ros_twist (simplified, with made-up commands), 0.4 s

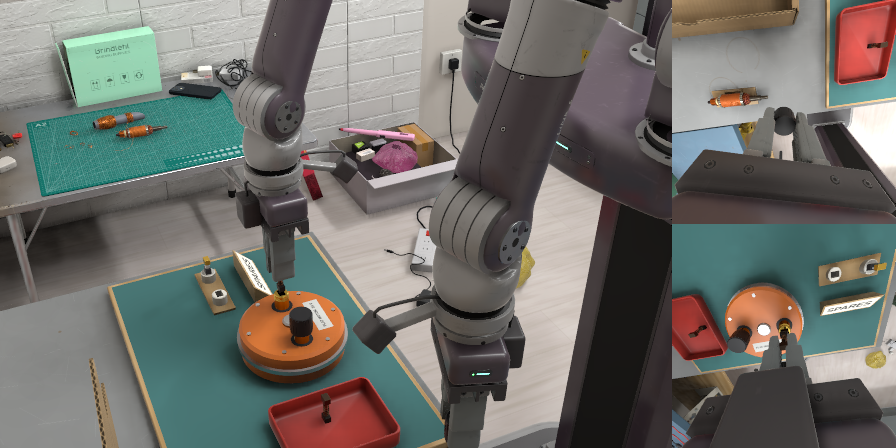R 458 -54 125, 0 0 -100, 0 -100 0, 11. L 405 301 168, 0 0 -100, -33 -95 0, 27. Base. Camera 717 758 755, -32 -77 -56, -92 39 -1

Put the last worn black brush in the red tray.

right_twist: {linear: {x: -0.020, y: 0.166, z: 0.050}, angular: {x: 0.00, y: 0.00, z: 0.00}}
right_gripper: {position: 0.000}
left_twist: {linear: {x: 0.000, y: 0.000, z: 0.000}, angular: {x: 0.00, y: 0.00, z: 0.00}}
left_gripper: {position: 0.000}
cmd_vel: {linear: {x: 0.000, y: 0.000}, angular: {z: 0.000}}
